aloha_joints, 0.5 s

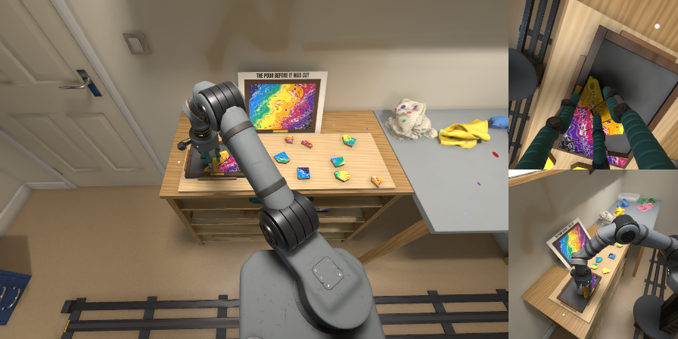R joints -34 1 54 79 -15 52 45, 572 335 75, 3 0 -100, 41 91 1, 49. Torso joints 810. Base. Camera 12 167 813, 58 -2 -82, -3 -100 0
[-0.595, 0.011, 0.949, 1.384, -0.262, 0.913, 0.786, 0.38, 0.810, 0.000, 0.000, 0.000]

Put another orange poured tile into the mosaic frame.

[-0.507, 0.060, 0.904, 1.423, -0.265, 0.919, 0.746, 0.38, 0.810, 0.000, 0.000, 0.000]
